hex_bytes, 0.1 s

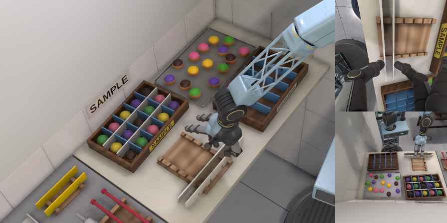R 7 1392 971, -14 98 14, -71 -20 68, 25, tips 0 -30 176, 30 124 157, 0 18 178, -30 124 157. Base. Camera 1508, -10 77 63, 99 13 0

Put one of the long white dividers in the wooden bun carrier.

8CA7C481780581A7B5E0C8007AB8008008008008007F4800800800800800800800
